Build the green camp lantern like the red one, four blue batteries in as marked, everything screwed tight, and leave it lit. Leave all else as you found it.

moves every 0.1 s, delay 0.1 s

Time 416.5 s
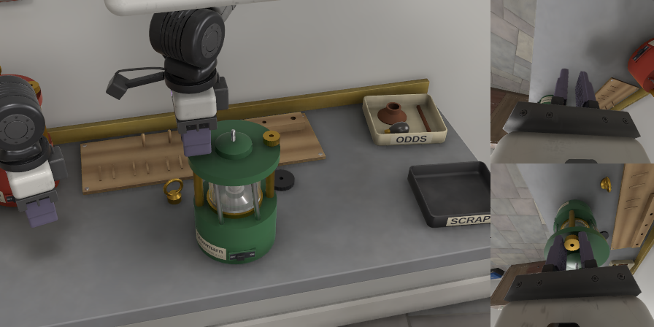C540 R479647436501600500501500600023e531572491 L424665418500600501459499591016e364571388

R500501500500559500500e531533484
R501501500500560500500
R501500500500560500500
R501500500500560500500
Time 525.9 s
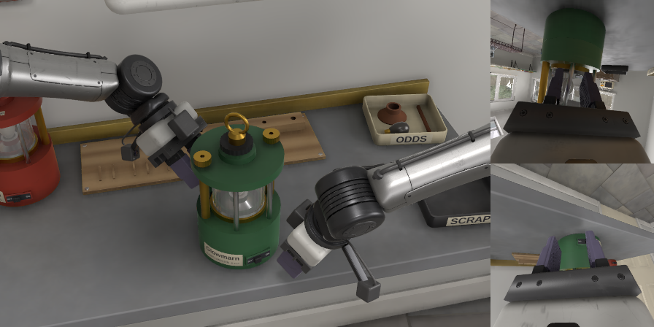C540 R513686413471589536425502434044e595605402 L482669443562567458556500583030e396597422

R488516507502505503500
R497509507500501501500
R500503502 L500500500
hold
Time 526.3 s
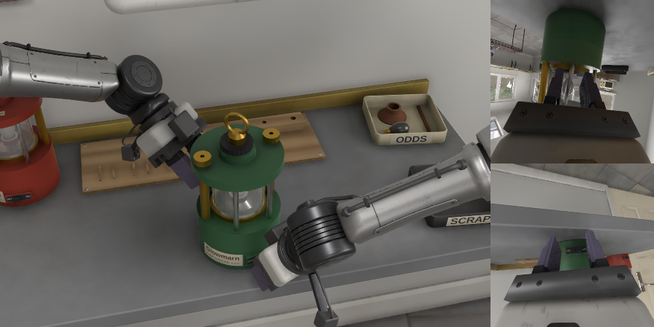C540 R508692414470587540419500441044e590607401 L482669443562567459556500583030e396597422

hold
R498501504
R497503508
R495503510501501500500
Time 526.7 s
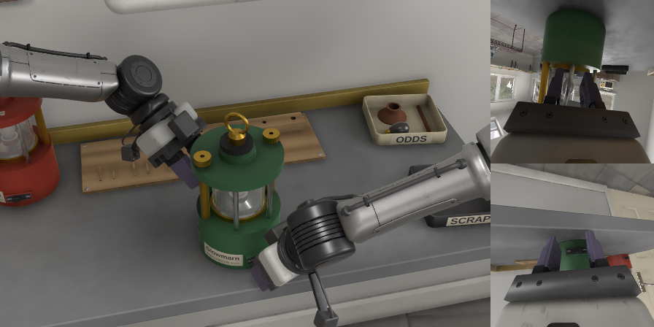C540 R507692415470587540419500441044e589608402 L482669443562567459556500583030e396597422

R496503509
hold
R500500502
R500500500
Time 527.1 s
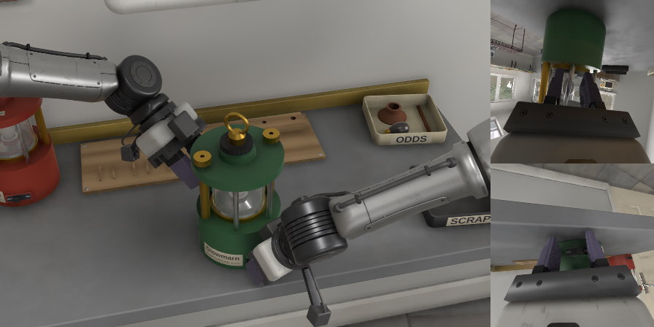C540 R506693418470586541419500441044e588608403 L482669443562567459556500583030e396597422

R500500500500500500492
hold
R501500500
hold
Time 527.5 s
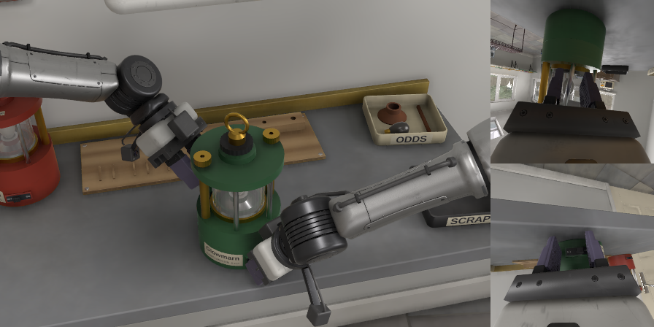C540 R506693418470586541419500441036e588608403 L482669443562567459556500583030e396597422

R500500500500500500483
R500500500
hold
hold
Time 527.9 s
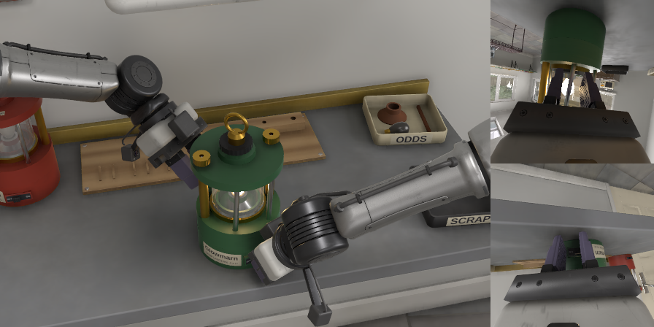C540 R506693418470586541419500441025e588608403 L482669443562567459556500583030e396597422

hold
hold
R499500500500500500515
hold
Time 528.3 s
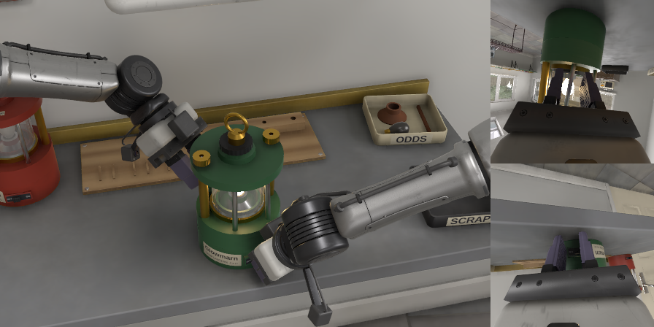C540 R506693418470586541419500441025e588608403 L482669443562567459556500583030e396597422

hold
hold
hold
R501500500
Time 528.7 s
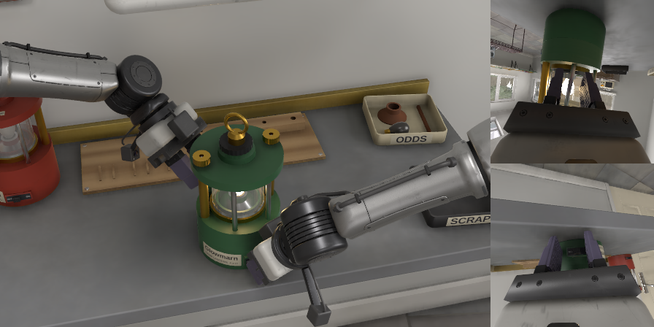C540 R506693418470586541419500441040e588608403 L482669443562567459556500583030e396597422

hold
hold
hold
hold
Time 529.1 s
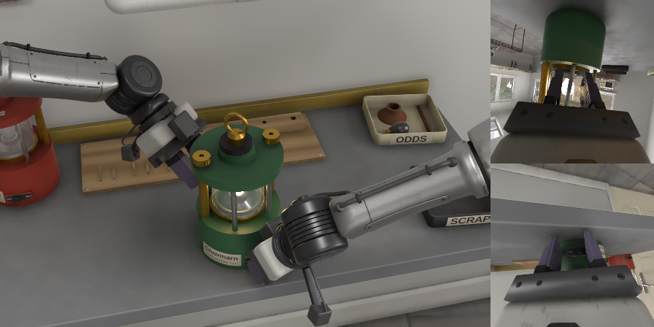C540 R506693418470586541419500441040e588608403 L482669443562567459556500583030e396597422

hold
hold
hold
hold
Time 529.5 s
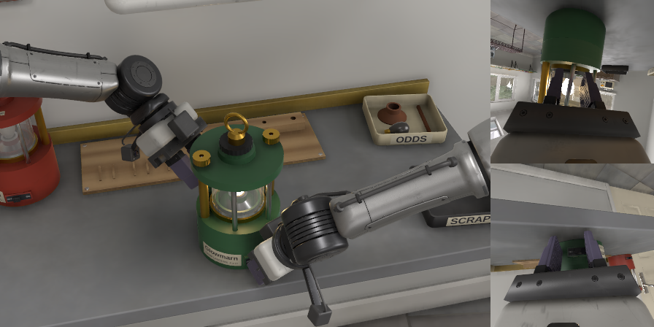C540 R506693418470586541419500441040e588608403 L482669443562567459556500583030e396597422

hold
hold
hold
hold
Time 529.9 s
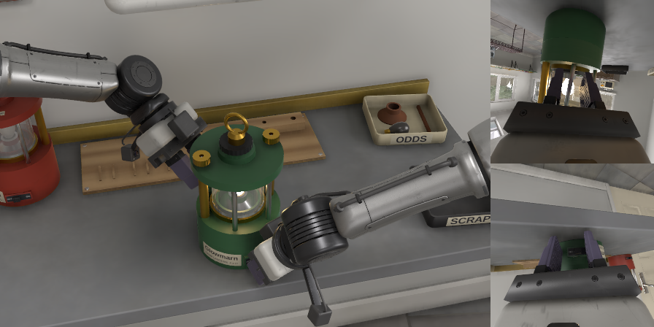C540 R506693418470586541419500441040e588608403 L482669443562567459556500583030e396597422

R500498499500500500520 L500500500500500500492
R504489495 L500500500500501500500
R510477490 L501500501500502500476
R520466485e530487495
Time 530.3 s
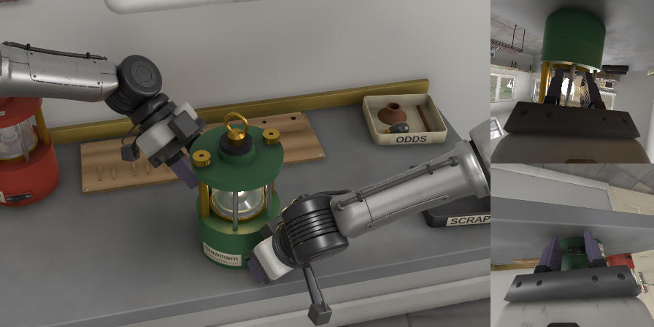C540 R507690417470586541419500441046e592606401 L482669443561567458557500582028e397597422

R529460484e538481495
R535459484e542476494
R537462485e541475495
R531469489
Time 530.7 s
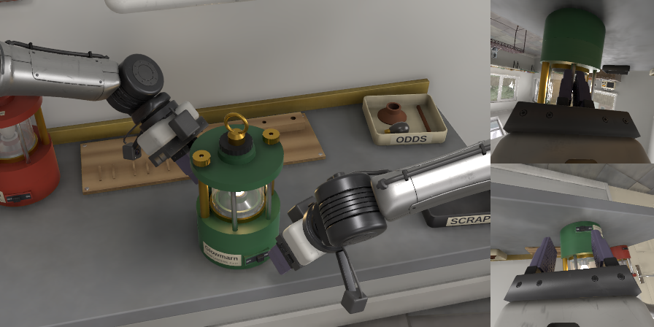C540 R519673410470586541419500441060e609597399 L482669444561567457557500582007e397597422

R521478493500501500500 L500500500500501500497
R510489497
hold
R500500500 L499500500
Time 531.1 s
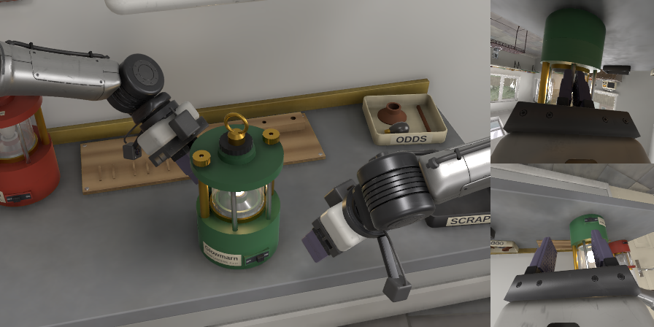C540 R527666407471587541419500442060e615593399 L482669444560567457558500581007e397597423

L498500501
L498500502
L497500502
hold
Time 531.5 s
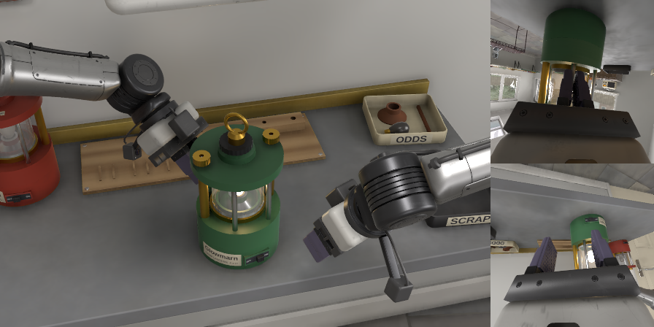C540 R527666407471587541419500442060e615593398 L482669444561567457558500581006e397597423

hold
hold
hold
R498500501
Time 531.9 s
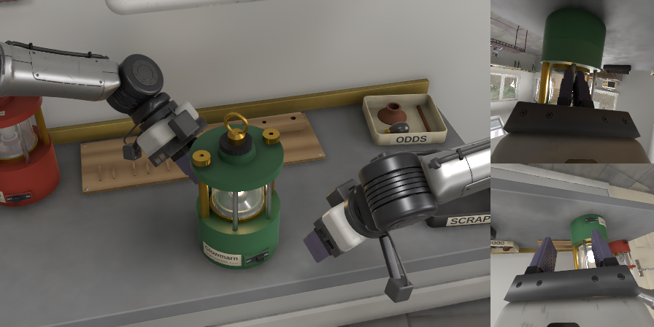C540 R527666407471587541419500442060e615593398 L482669444561566457558500581006e397597423

hold
hold
hold
hold
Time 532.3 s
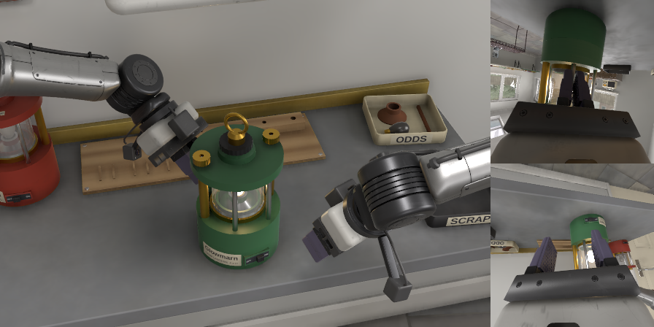C540 R527666407471587541419500442060e614593398 L482669444561566457558500581006e397597423

hold
hold
hold
hold
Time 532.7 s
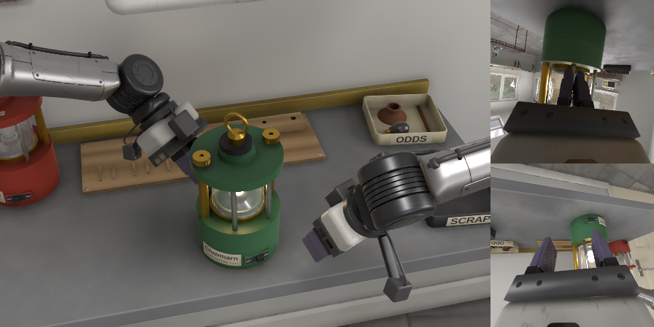C540 R527666407471587541419500442060e614593398 L482669444561566457558500581006e397597423

hold
hold
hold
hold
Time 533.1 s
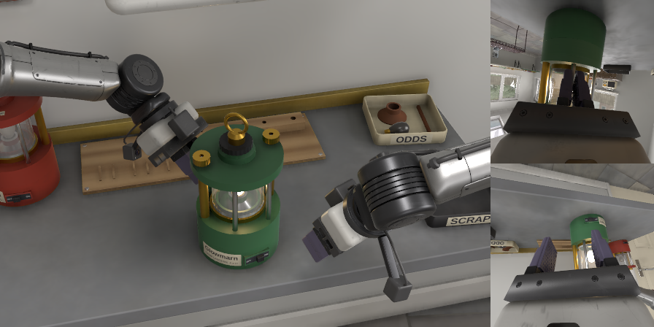C540 R527666407471587541419500442060e614593398 L482669444561566457558500581006e397597423

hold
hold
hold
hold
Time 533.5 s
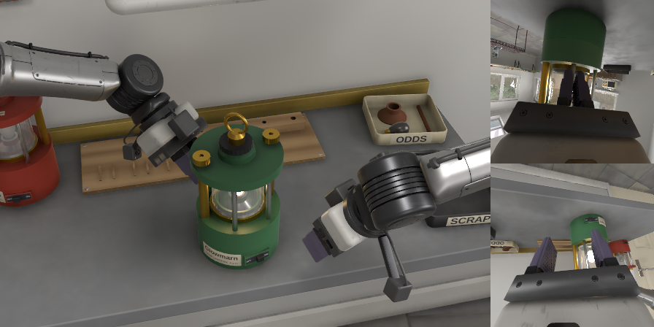C540 R527666407471587541419500442060e614593398 L482669444561566457558500581006e397597423

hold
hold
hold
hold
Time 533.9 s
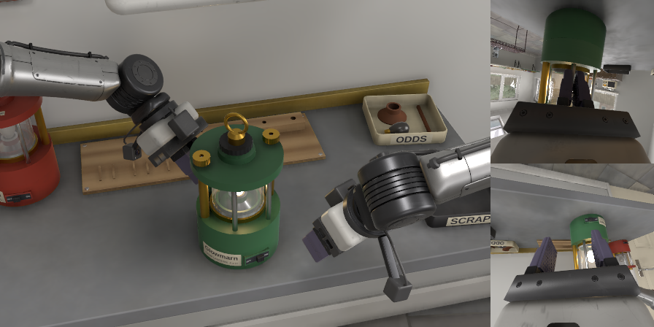C540 R527666407471587541419500442060e614593398 L482669444561566457558500581006e397597423

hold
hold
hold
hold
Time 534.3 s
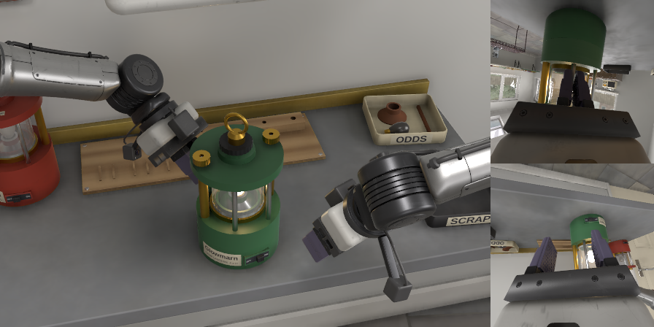C540 R527666407471587541419500442060e614593398 L482669444561566457558500581006e397597423

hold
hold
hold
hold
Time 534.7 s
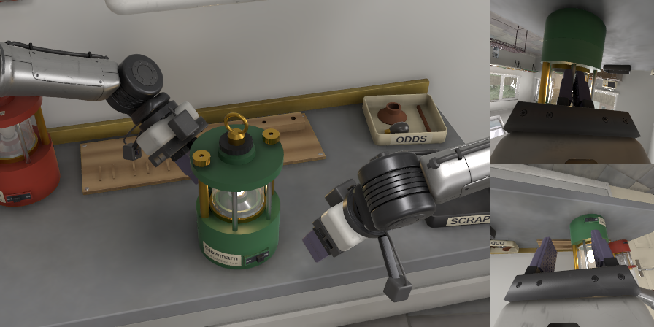C540 R527666407471587541419500442060e614593398 L482669444561566457558500581006e397597423

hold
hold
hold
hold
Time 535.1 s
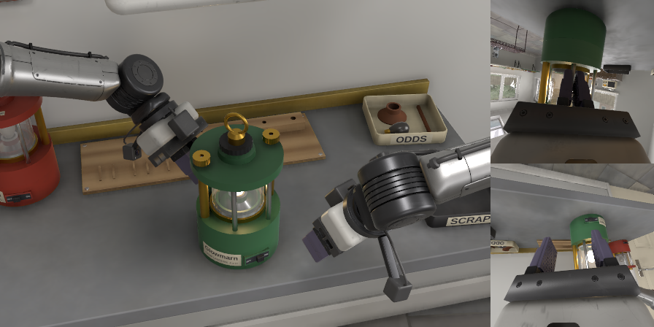C540 R527666407471587541419500442060e614593398 L482669444561566457558500581006e397597423

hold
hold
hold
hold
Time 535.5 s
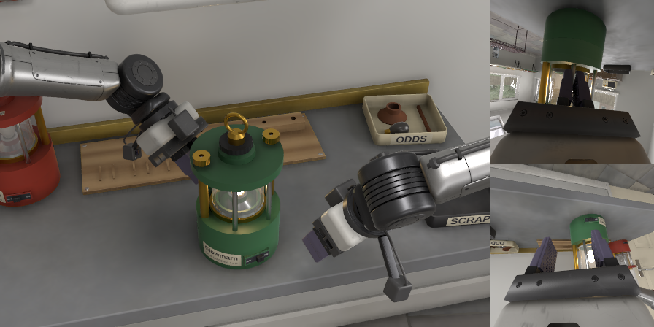C540 R527666407471587541419500442060e614593398 L482669444561566457558500581006e397597423

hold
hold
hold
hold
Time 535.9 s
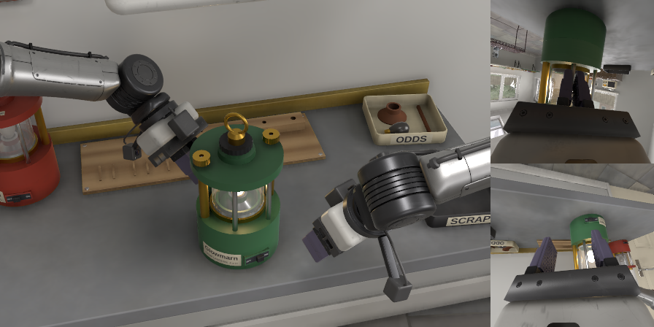C540 R527666407471587541419500442060e614593398 L482669444561566457558500581006e397597423

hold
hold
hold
L498500502499499498500
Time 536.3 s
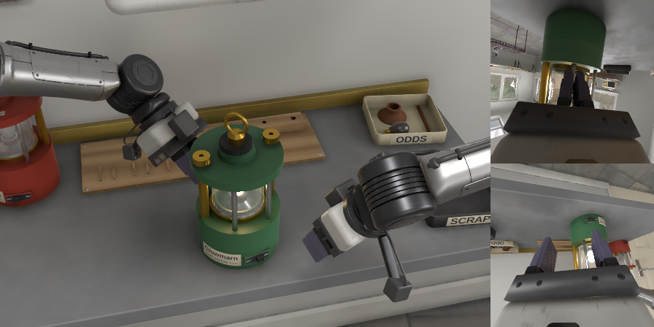C540 R527666407471587541419500442060e614593398 L482669444561566457558500581006e397597423

L498500502498499496500
L499500501497500495500
L500500501497500496500
hold
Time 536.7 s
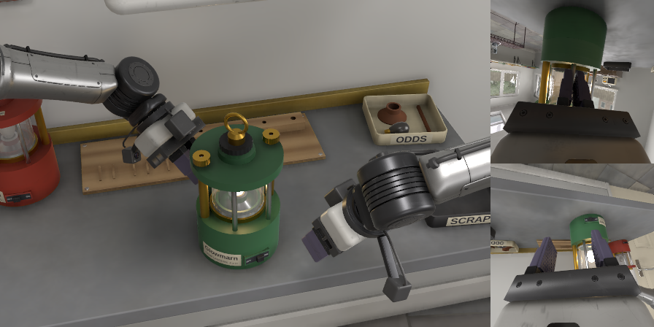C540 R527666407471586541419500442060e614593398 L482669444565561454558500582006e398598422

hold
hold
L500500500500500500516
hold
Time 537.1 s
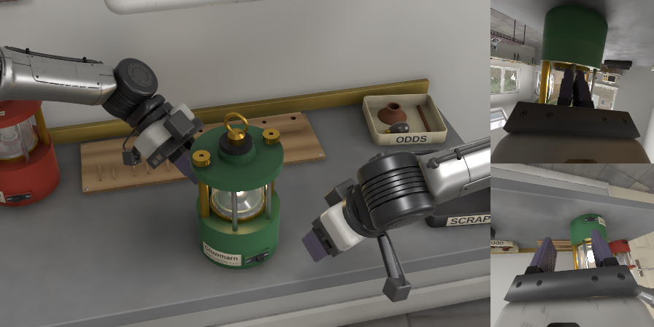C540 R527666407471586541419500442060e614593398 L482669444565560454557500582006e398598422

hold
hold
hold
hold
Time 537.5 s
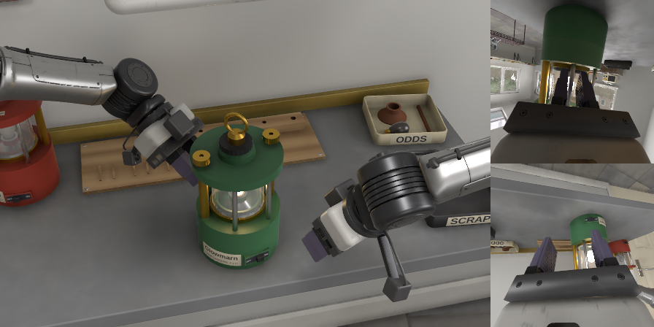C540 R527666407471586541419500442060e614593398 L482669444566560454557500582022e398598422

hold
hold
hold
hold
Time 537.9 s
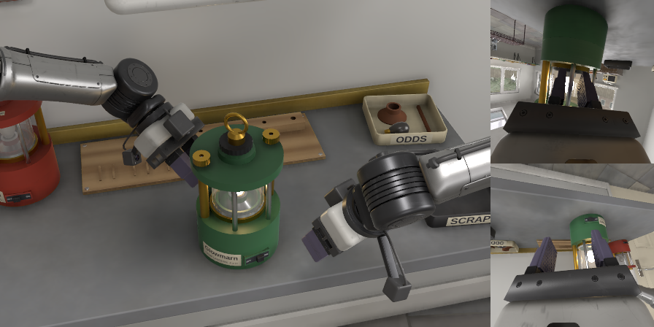C540 R527666407471586541419500442060e614593398 L482669444566560454557500582022e398598422

hold
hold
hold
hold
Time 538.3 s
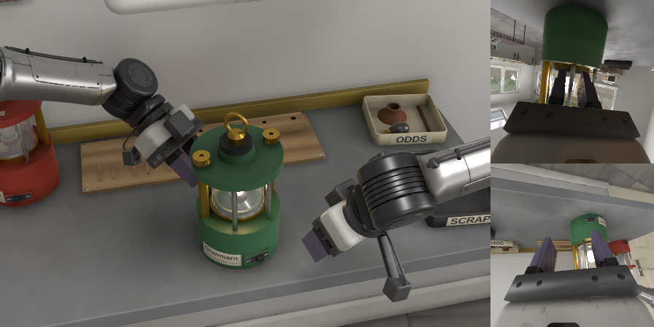C540 R527666407471586541419500442060e614593398 L482669444566560454557500582022e398598422

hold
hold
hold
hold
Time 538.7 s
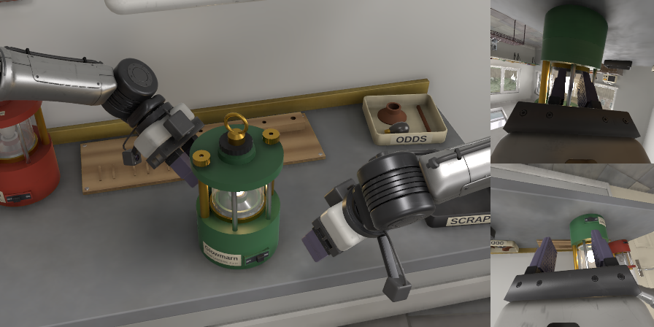C540 R527666407471586541419500442060e614593398 L482669444566560454557500582022e398598422

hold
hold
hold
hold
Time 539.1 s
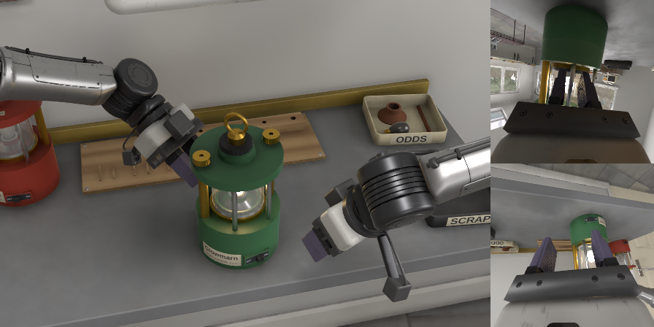C540 R527666407471586541419500442060e614593398 L482669444566560454557500582022e398598422

L491500506
L481499511500500500538
L469494504
L463487488
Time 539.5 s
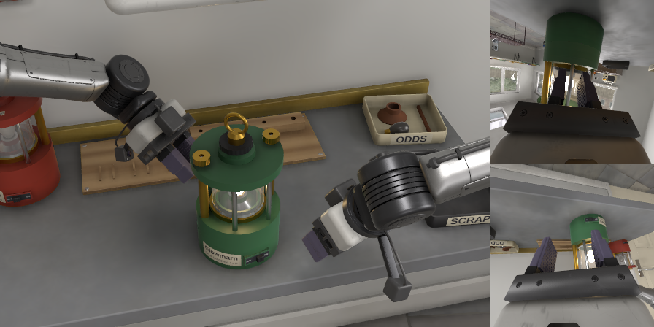C540 R527666407471586541419500442060e614593398 L475668447566560454557500582022e394595421

L464481468e462479476
L470478458
L477481462
L484486472
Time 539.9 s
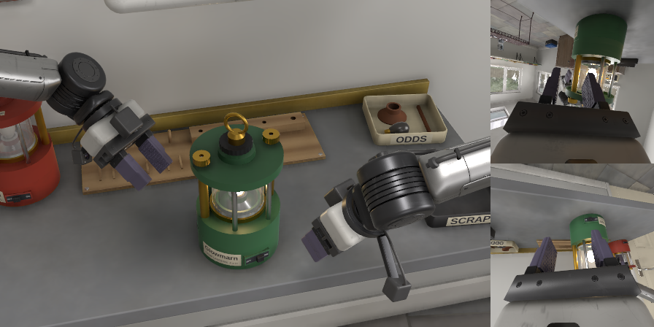C540 R527666407471586541419500442060e614593399 L461660432565560454557500582048e379586410

L492493486
hold
hold
hold
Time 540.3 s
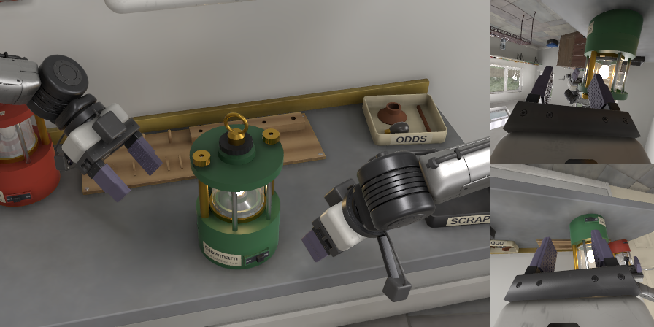C540 R527666407471586541419500442060e614593398 L459658428566560454557500582060e376584407

R506494512500492495475
R511488526501483489500
R512480539501473484500e513497546
R506475541500466481500e508498555
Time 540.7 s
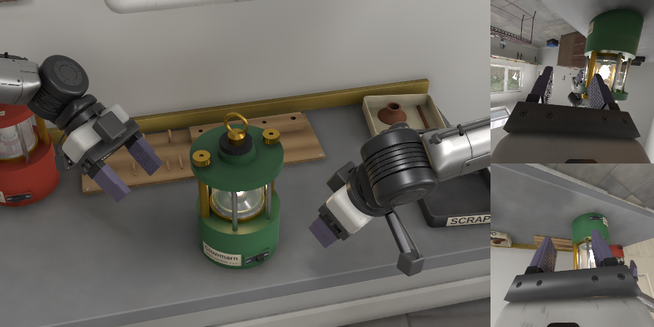C540 R530661416474590535435511425053e618592409 L459658428566560454557500582060e376585407

R500472539500462480500e500500556 L499499500
R494471535499460481500
R487471530497459482500
R481472527496459484500
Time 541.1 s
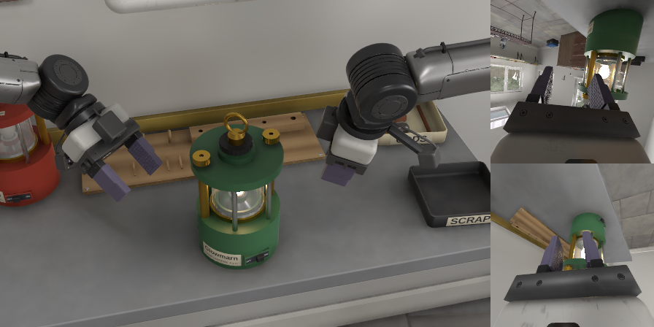C540 R529649431484596521490520402035e616593432 L459658428566560454557500582060e376584407

R474472523495458486500
R468474520494458487500
R459481514493459488500e442512551
R455492509493462490500
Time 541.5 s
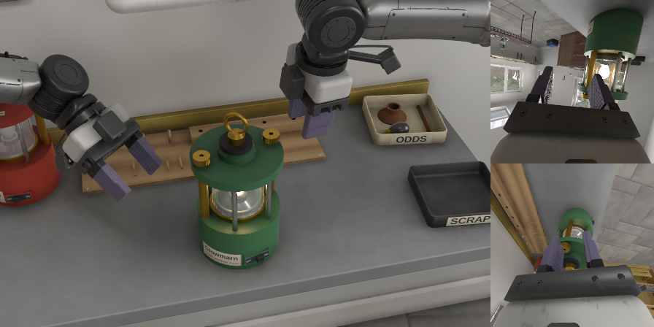C540 R515638440495600506551508414035e597597454 L459658428566560454557500582060e376584407

R467507504494473494500
R486520501497486497500
R499517499
R501507499
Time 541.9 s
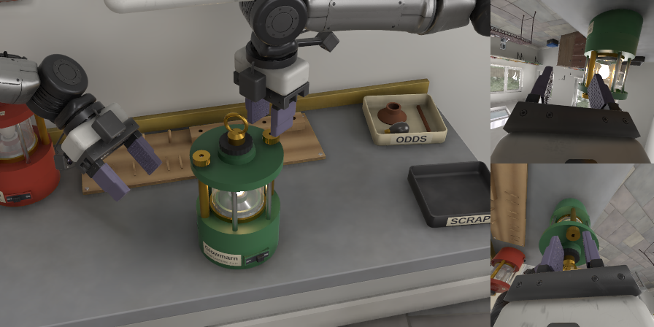C540 R507643441501600500572500431035e586599461 L459658428566560454557500582060e376584407

R500501500499500501500
R500500500
hold
hold
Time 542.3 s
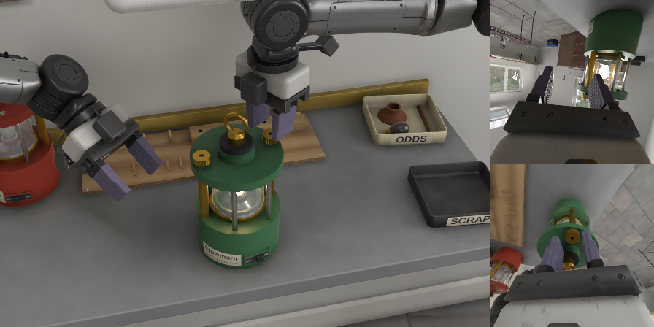C540 R507643441500600500572500431035e586599461 L459658428566560454557500582060e376584407

hold
hold
R501500499
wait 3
R500509501
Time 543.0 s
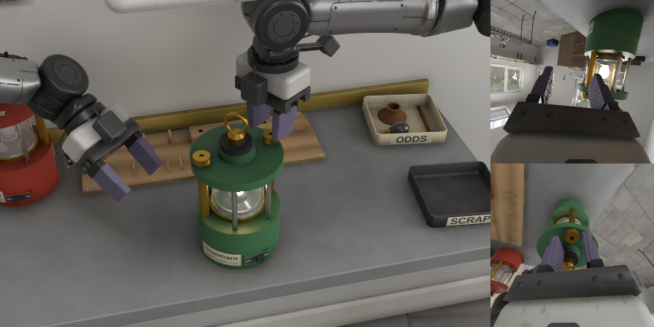C540 R507643441500600499572500431035e586599460 L459658428566560454557500582060e376584407

R500516501501500500482
R500512500
R500504500
hold
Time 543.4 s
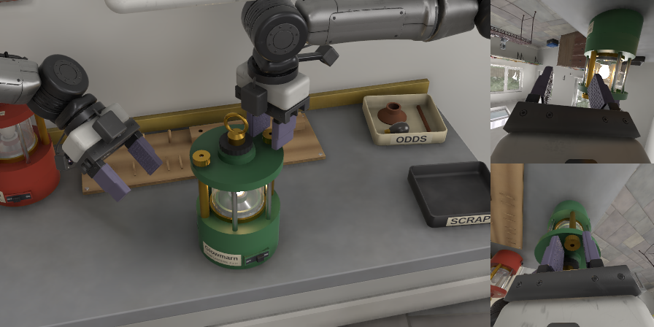C540 R507648441500600500572500431025e586599459 L459658428566560454557500582060e376584407

hold
hold
hold
R500500501500500500490
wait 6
R500500501500507500500
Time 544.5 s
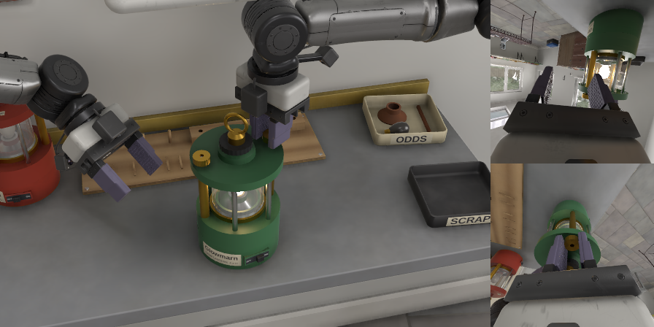C540 R507648441500600500572500431022e586599460 L459658428566560454557500582060e376584407

R500500501500514500500
R501500501500517500500
R502500501500518500500
R502500501500518499500
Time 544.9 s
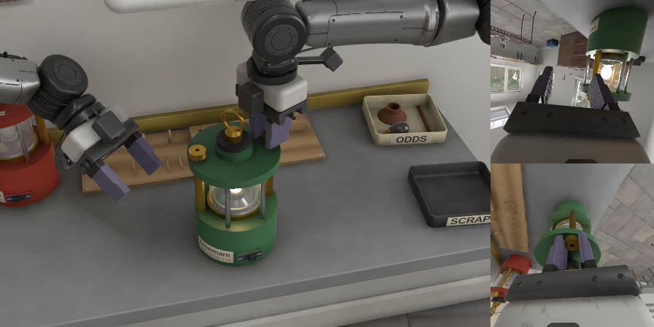C540 R506648441499600500559501419022e587601455 L459658428566560454557500582060e376584407

R502500500500516499500
R502500500500509500500
R501500500500504500500
hold
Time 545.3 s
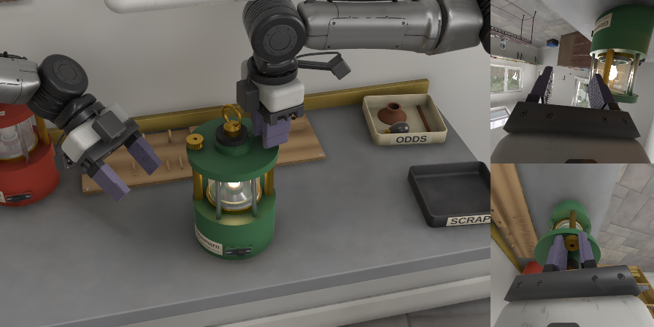C540 R507648441500600500543500410022e588602452 L459658428566560454557500582060e376584407

hold
hold
hold
hold
